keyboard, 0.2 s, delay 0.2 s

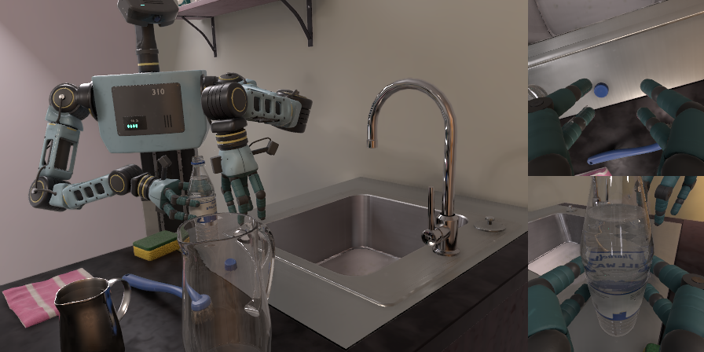R -164 301 976, 89 25 -38, -39 0 -92, 53, tips 19 -33 130, 19 36 131, -19 37 131, -19 -35 131. L -51 273 831, 12 99 1, 38 -3 -92, 50, tips 19 33 131, 19 -33 131, -19 -33 131, -19 33 131. Camera 1306, -1 24 97, 100 6 0

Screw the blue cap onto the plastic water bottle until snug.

R> x15 L> a4 f21 w1 q1
